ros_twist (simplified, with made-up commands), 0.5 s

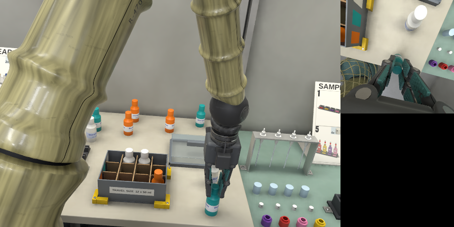R 354 -684 92, 1 -1 -100, -39 -92 0, 20. Camera -192 -316 639, 81 -34 -47, -35 -93 7

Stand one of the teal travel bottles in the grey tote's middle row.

twist: {linear: {x: 0.000, y: 0.001, z: 0.103}, angular: {x: 0.00, y: 0.00, z: 0.00}}
gripper: {position: 0.000}
